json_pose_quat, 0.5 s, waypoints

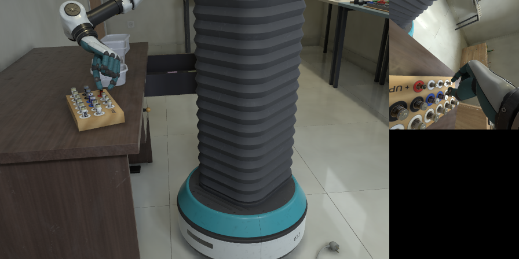R 550 -90 817, 39 26 -88, -55 84 0, 6, tips 15 32 124, 16 62 126, 7 44 68, -10 41 61, -22 41 56. Base. Camera 1106 797 1141, -65 -63 -42, -68 73 -3
{"arm": {"position": [0.550, -0.090, 0.817], "rotation": [0.231, -0.278, 0.930, 0.068], "gripper": 0.006, "thumb": [0.015, 0.032, 0.124], "index": [0.016, 0.062, 0.126], "middle": [0.007, 0.044, 0.068], "ring": [-0.010, 0.041, 0.061], "little": [-0.022, 0.041, 0.056]}, "base": [0.000, 0.000, 0.000]}

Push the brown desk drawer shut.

{"arm": {"position": [0.550, -0.090, 0.824], "rotation": [0.231, -0.278, 0.930, 0.069], "gripper": 0.005, "thumb": [0.015, 0.034, 0.125], "index": [0.016, 0.060, 0.126], "middle": [0.006, 0.044, 0.073], "ring": [-0.010, 0.041, 0.066], "little": [-0.021, 0.040, 0.059]}}
